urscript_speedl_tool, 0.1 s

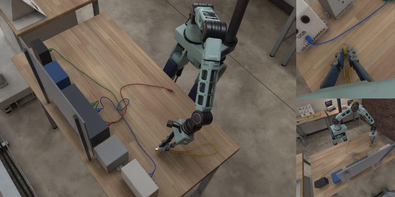R 109 1390 606, -52 85 -10, -15 3 99, 12. Base. Camera 1451, 2 85 53, 100 -3 0

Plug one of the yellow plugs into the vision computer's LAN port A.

speedl(in_tool([0.159, 0.190, 0.019, 0.28, -0.11, 0.08]), a=5)
rq_move(255)
set_base([0.000, 0.000, 0.00])
